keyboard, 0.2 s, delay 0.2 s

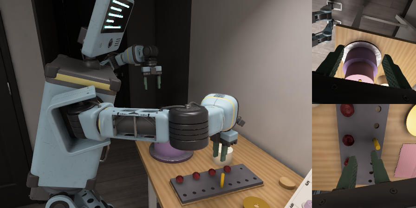R 245 474 734, 0 100 0, 54 0 -84, 26. L -24 322 1244, 4 99 -15, 96 0 29, 70. Base. Camera 1478, 0 33 95, 100 1 0

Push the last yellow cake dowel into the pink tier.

R> d1 f13 s2
